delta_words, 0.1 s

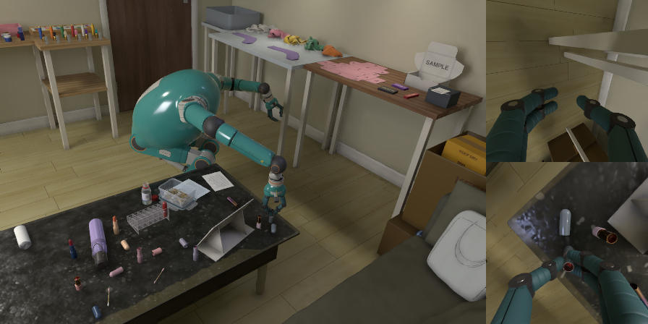R 188 970 1226, 2 100 1, -100 2 -5, 4, tips 0 -12 145, 12 8 146, -12 10 146. L 296 977 2235, 48 87 13, 74 -48 47, 27, tips 0 23 145, 12 -21 146, -12 -21 146. Base. Camera 1438, 3 51 86, 100 -6 0

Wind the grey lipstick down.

R left 1 tipaway 0 close 3t500500500m500500500 L right 0 open 1t500501499i500500500m500500500 B500500500
